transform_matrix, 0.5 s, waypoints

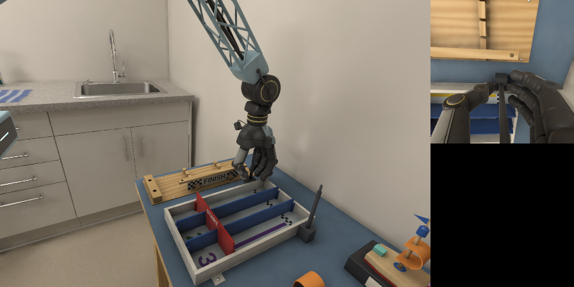R 802 6 838, 5 -1 -100, 100 6 5, 29, tips 0 -27 176, 30 25 178, 0 25 178, -30 24 178. Camera 413 -474 1217, 41 81 -42, 90 -43 6
matrix: -0.061 0.997 0.051 0.802 0.998 0.062 -0.010 0.006 -0.013 0.050 -0.999 0.838; gripper: 0.029; thumb: 0.000 -0.027 0.176; index: 0.030 0.025 0.178; middle: 0.000 0.025 0.178; ring: -0.030 0.024 0.178

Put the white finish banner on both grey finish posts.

matrix: -0.152 0.988 0.038 0.774 0.988 0.152 -0.002 0.071 -0.008 0.037 -0.999 0.891; gripper: 0.026; thumb: 0.000 -0.025 0.176; index: 0.030 0.024 0.178; middle: 0.000 0.023 0.178
